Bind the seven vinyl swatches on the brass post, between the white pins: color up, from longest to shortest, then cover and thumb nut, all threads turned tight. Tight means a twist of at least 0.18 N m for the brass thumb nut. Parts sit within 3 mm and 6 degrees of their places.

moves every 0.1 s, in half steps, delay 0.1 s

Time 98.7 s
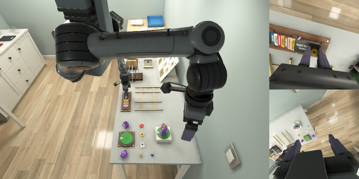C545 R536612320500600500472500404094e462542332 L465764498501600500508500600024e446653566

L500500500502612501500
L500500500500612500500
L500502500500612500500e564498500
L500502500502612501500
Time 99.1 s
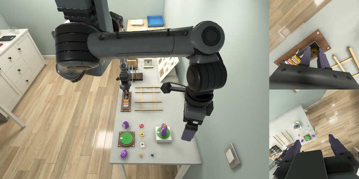C545 R536612320500600500472500404094e462542332 L465764498501600500581500558024e461652568

L500500500502612501500
L500500500500612500500
L500502500500612500500
L500502500500612500500
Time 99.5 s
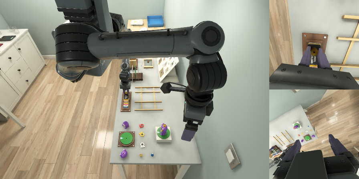C545 R536612320500600500472500404094e462543332 L465764498500600500594500465024e475652567

L500500500500614500500
L500502500502614501500
L498502499502612501500
L498502499500612500500e545498483
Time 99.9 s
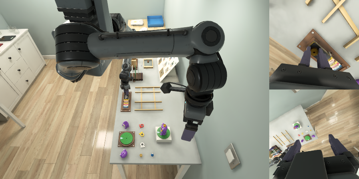C545 R536612320500600500472500404094e462543332 L465764498500600500533500406024e484651565

L498502499500612500500
L499502497502614501500
L499502497501612503500
L499502497499612502500
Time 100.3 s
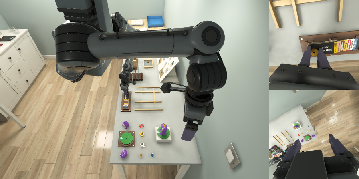C545 R536612320500600500472500404094e462543332 L465764498500600500449500414024e493650561

L499502497500606500510
L499502497500566500500
hold
hold
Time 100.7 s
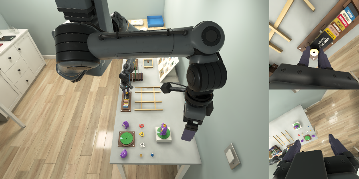C545 R536612320500600500472500404094e462543332 L465765498500600500414500450034e499650557

hold
hold
L500498500500452500500
L500498500500404500500
L497500501500388500500
